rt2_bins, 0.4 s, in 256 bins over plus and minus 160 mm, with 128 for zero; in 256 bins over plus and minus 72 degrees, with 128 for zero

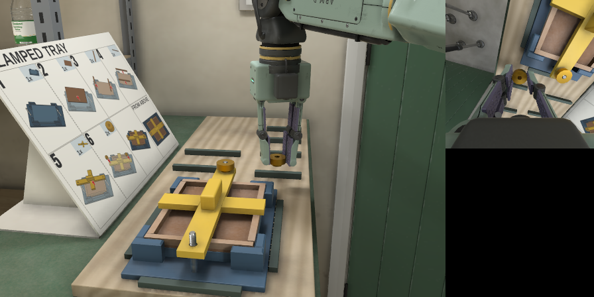R 626 -161 89, 0 0 -100, 100 -7 0, 27. Base. Camera 839 457 326, -18 -93 -33, -98 20 -2

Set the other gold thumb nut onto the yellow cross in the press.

0 152 156 135 129 128 199 255 128 128 128
